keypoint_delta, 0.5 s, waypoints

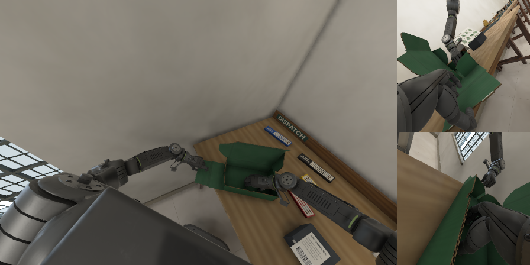R 285 715 233, 2 99 11, -95 -2 32, 50, tips 12 8 105, 18 70 106, 3 71 105, -10 71 102, -23 73 92. L 19 713 324, 38 92 -9, -89 39 22, 30, tips 13 -9 91, 13 -68 92, 5 -37 63, -8 -33 55, -18 -33 50. Base. Head 24 49. Camera 730, 0 76 65, 100 0 0

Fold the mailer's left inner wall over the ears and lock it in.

R503508499483501505508500496t503503501i500501499m500500500r500500500l500500500 L511469498524494493512490495t500499500i500501501m500500500r500500500l500501501 B500500499
